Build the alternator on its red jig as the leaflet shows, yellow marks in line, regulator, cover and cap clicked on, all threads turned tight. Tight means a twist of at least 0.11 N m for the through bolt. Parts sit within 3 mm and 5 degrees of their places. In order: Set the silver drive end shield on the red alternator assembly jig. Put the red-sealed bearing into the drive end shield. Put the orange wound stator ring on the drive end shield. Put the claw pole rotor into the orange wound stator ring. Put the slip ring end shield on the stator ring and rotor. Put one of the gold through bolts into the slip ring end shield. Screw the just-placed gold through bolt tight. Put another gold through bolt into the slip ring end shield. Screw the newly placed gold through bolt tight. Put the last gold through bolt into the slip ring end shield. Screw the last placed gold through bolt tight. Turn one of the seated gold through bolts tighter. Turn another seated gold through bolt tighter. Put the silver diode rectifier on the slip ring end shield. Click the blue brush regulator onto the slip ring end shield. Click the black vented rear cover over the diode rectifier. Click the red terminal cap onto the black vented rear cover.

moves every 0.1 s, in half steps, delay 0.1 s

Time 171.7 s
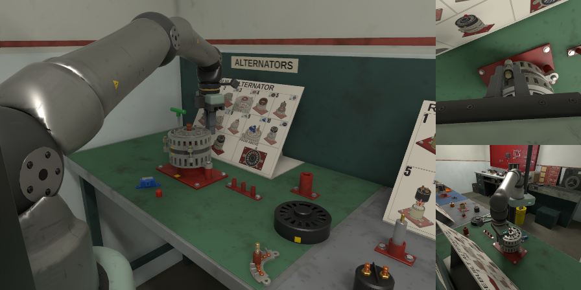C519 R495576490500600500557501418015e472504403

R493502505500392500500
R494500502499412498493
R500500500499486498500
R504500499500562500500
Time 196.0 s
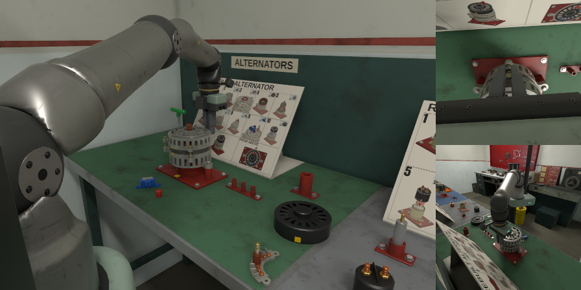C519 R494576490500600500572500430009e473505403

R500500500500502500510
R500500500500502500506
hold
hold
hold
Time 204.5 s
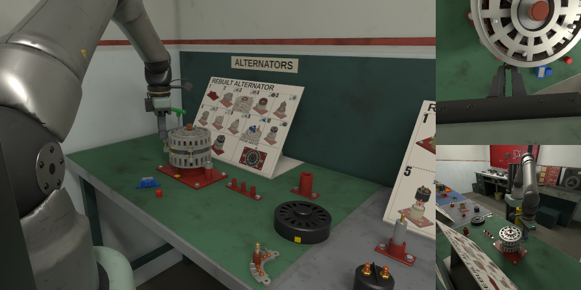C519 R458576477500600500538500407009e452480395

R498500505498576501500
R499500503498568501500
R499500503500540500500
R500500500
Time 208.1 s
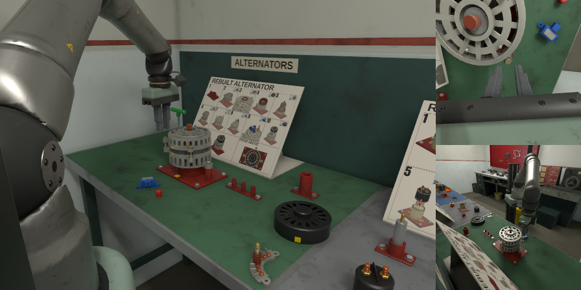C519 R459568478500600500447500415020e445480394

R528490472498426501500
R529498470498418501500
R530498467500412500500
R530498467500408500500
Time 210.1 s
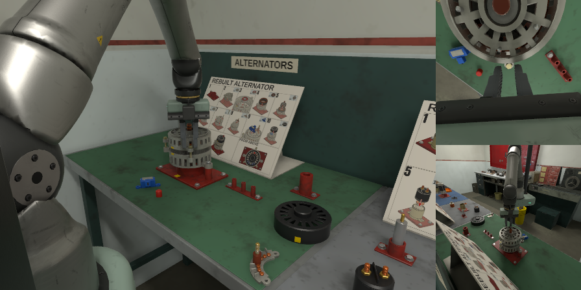C519 R482575454500600500599500512020e473466380

R505506502500438500500
R507504502500426500500
R504502500500436500493
R500500500500496500500
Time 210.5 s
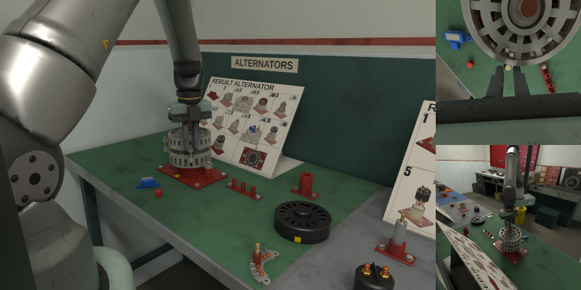C519 R483576454500600500587500548015e476467380

R495500498500562500500
R493500498500598500500
R491500499498610501497
R492500501500608500500
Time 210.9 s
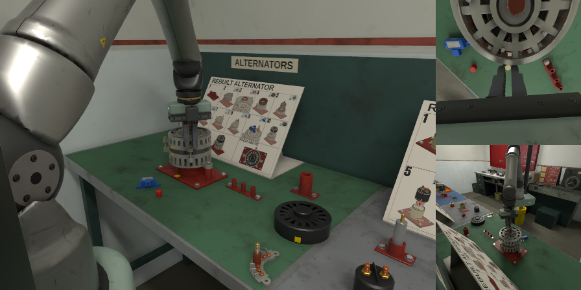C519 R482576454500600500598500519009e473466380

R494500502500588500503
R498500501500516500500
R504500499500438500503
R508500499500398500500
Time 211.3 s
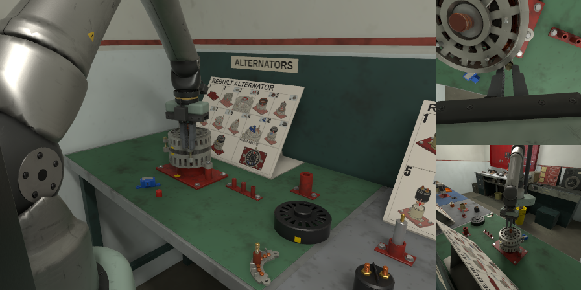C519 R481576454500600500594500467012e467466381

R507500502500388500500e547506493
R505500502500392500500
R507500502500410500493
R500500500500484500500
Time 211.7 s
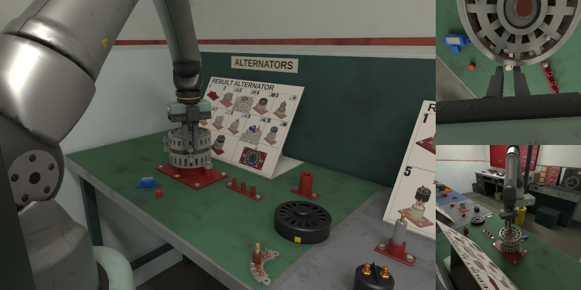C519 R483576454500600500585500553011e478467379

R495500498500564500500
R493500498500602500500
R493500498500612500497
R492500501500610500500
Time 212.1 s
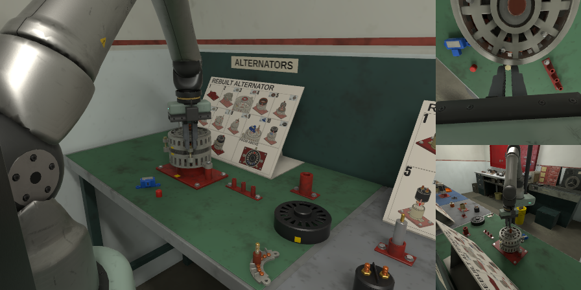C519 R482576454500600500598500519009e473466380

R494500500500590500503
R498500501500514500500
R504500499500436500503
R508500499500398500500
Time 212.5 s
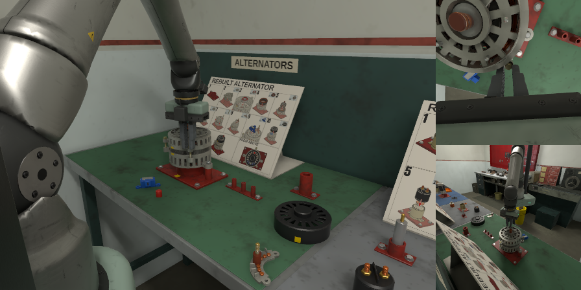C519 R481576454500600500597500474015e469466381

R509500501500388500500
R508500503500392500500
R505500502498410501485
R500500500500480500500
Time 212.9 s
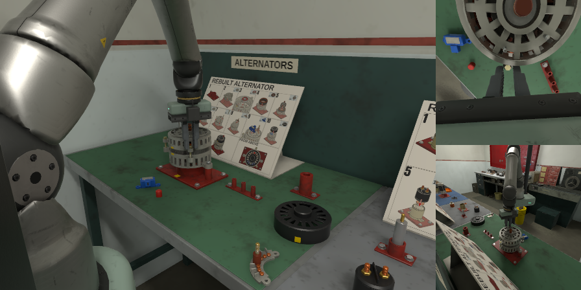C519 R483576454500600500589500545015e475467380

R497500499500552500500e489496500
R495500498500576500500
R496500500500568500500
R497500499500540500500
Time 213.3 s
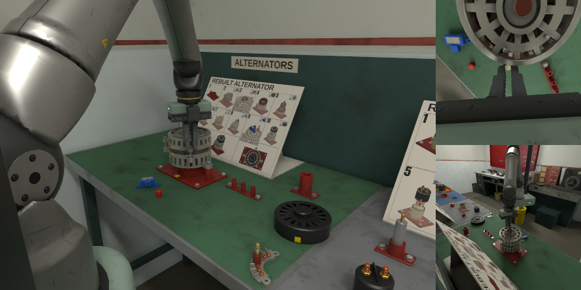C519 R482576454500600500596500529009e475467380

hold
R500500500500502500500
hold
R500500500500506500500
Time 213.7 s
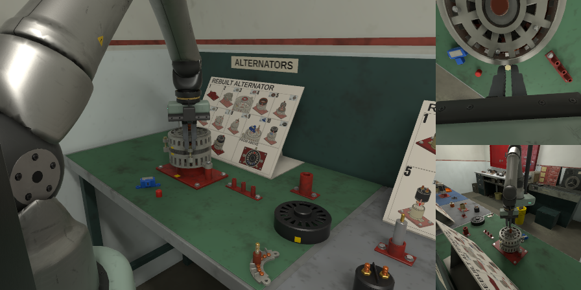C519 R482576454500600500599500512009e473466380

R498500501500530500500
R496500500500554500500
R496500501500566500500
R496500501500564500500
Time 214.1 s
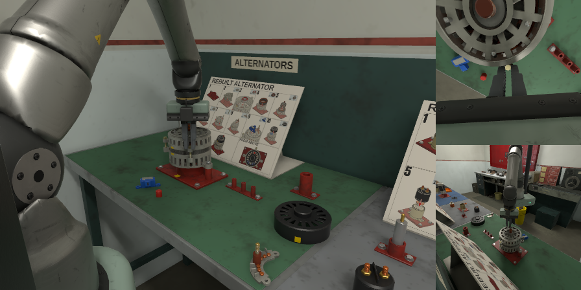C519 R482576454500600500600500490009e470466381

R496500501500538500500
R498500501500512500500
R500500500500504500500
hold
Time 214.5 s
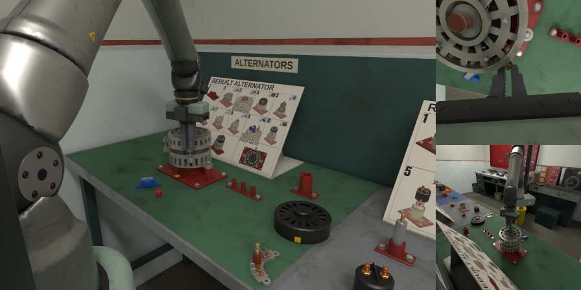C519 R481576454500600500592500462009e467466381

R500500500500502500510
R500500500500502500506
hold
R500500500500500500500
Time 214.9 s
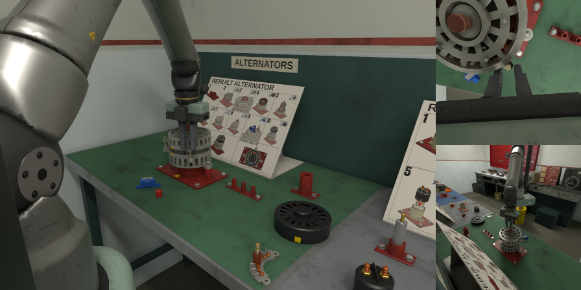C519 R481576454500600500592500461015e467466381

hold
hold
R499476498
R502454495500498500500
R509450479500492500500
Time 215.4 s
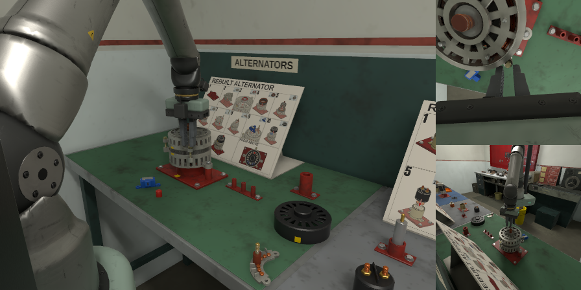C519 R481573454500600500592500461015e467465381

R518460463500486500540
R524482446500480500540
R532506432500476500540
R541520416500470500540
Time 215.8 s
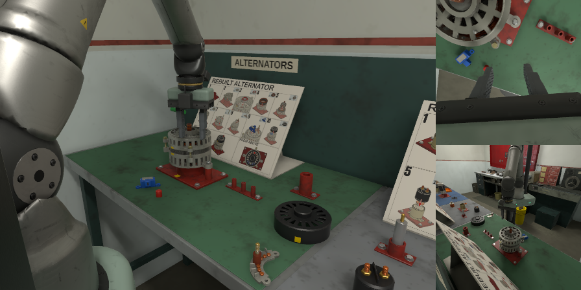C519 R485567444500600500596500473057e468458372

R545524404500464500533
R545526399498464501500
R547526399498464501500
R547526399500462500500
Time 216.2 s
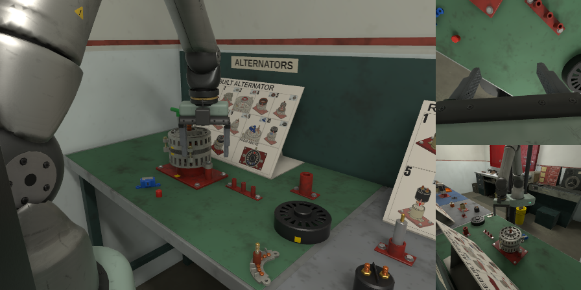C519 R495572423500600500600500499090e473452362

R547526399500462500500
R545526399498464501500
R547526399500464500500
R547526399500464500500
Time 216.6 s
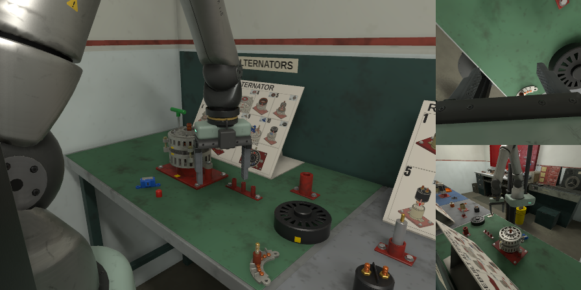C519 R507579398500600500595500531090e481448349

R547524399499464498500e536496454
R545524404499464498500e536500454
R541524410498466501500
R531518430498474501500
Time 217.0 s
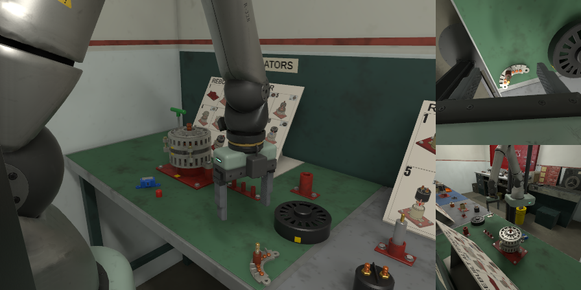C519 R517584376500600500583500556090e489448339

R523512453500484500500
R512506476500492500500
hold
hold
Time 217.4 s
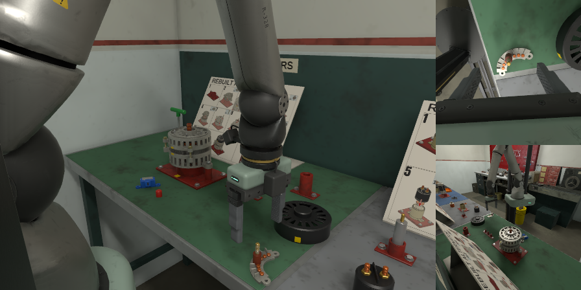C519 R520586370499600500578500562090e492448336

hold
R502522499499500498460
R501542497499500498460
R502550499500500500460
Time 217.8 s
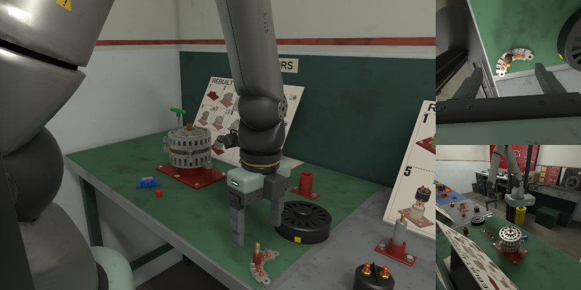C519 R520591369500600500578500562054e494451339

R502548499500500500482
R500544500
R500538500
R500522500
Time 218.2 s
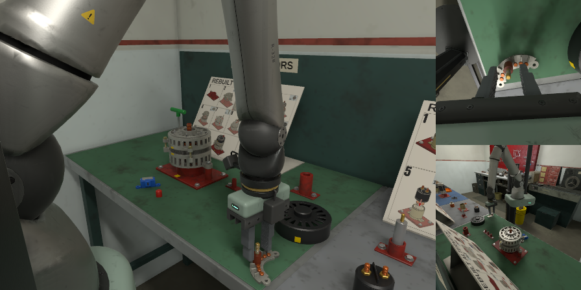C519 R520601369500600500578500562036e501457346

hold
R500500500
R500500500500500500464
hold
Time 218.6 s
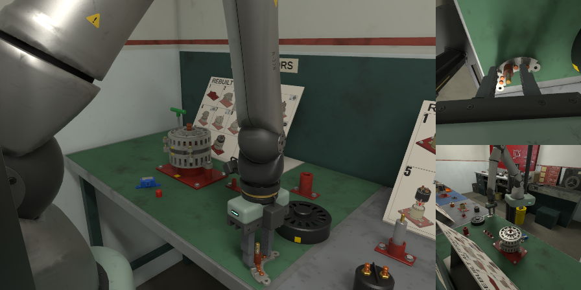C519 R521602369500600500578500562036e501457347

hold
hold
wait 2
R500476504500502500500
R496454512500506500500
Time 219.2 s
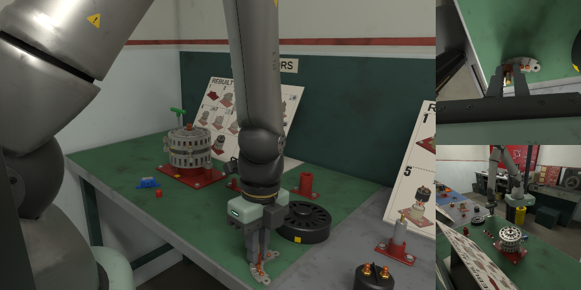C519 R520601369500600499578500562015e501457347

R489454532500516500500
R484462555500528500500
R477462581500540500500
R469458599500550500500
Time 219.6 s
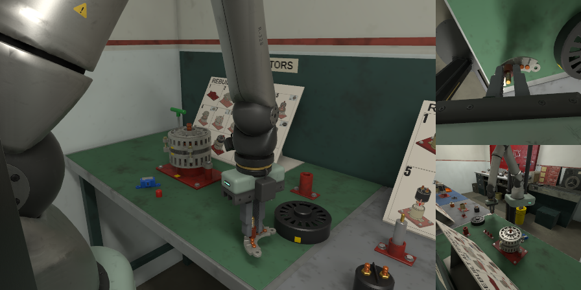C519 R518591379500600500588500548015e494452345

R466456609500554500500
R465456612500556500500
R467456611502556499500
R467458611502556499500
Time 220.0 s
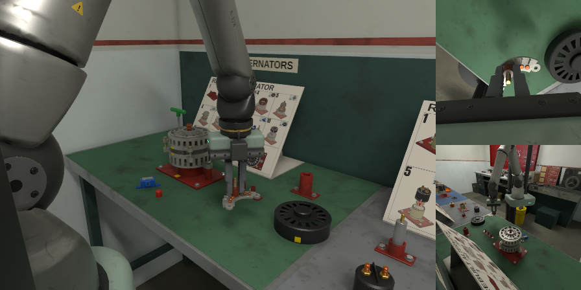C519 R510581403500600499600500508015e483451354

R467456611500556500500
R467456611500556500500
R467456611502556499500
R467456611502556499500
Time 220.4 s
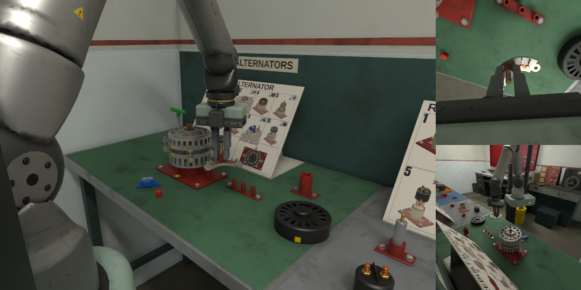C519 R503571428500600499594499465015e474454364

R467458611500556500500
R465458612500556500500
R465456612502556499500
R467458611502556499500
